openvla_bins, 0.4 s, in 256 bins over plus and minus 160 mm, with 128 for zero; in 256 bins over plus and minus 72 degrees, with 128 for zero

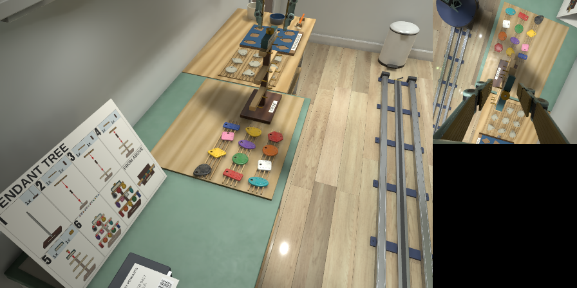R 180 -390 1048, -1 72 69, -99 -13 11, 66. Base. Camera 1656, 0 -73 -68

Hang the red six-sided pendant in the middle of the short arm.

136 197 113 130 130 131 96 128 128 128
